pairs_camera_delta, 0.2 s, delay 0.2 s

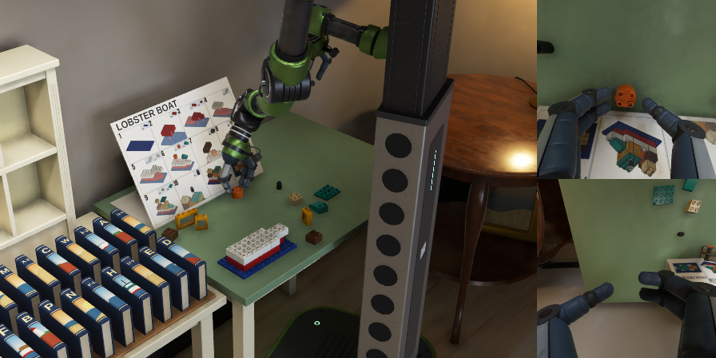R 132 -281 2361, 0 86 52, -64 39 -66, 30, tips 0 -24 130, 12 23 131, -12 23 131. L -90 17 2285, -1 86 51, -68 37 -63, 41, tips 0 30 146, 12 -28 147, -12 -29 147. Base. Camera 1967, 1 -86 -51

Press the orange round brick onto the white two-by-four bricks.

R: grip=+1 thumb thumb_x=+0 thumb_y=+0 thumb_z=+0 index index_x=+0 index_y=+0 index_z=+0 middle middle_x=+0 middle_y=+0 middle_z=+0 | L: position x=+0 y=+12 z=+7 thumb thumb_x=+0 thumb_y=+0 thumb_z=+0 index index_x=+0 index_y=+0 index_z=+0 middle middle_x=+0 middle_y=+0 middle_z=+0 | base forward=+0 left=+0 turn_left=+0.0
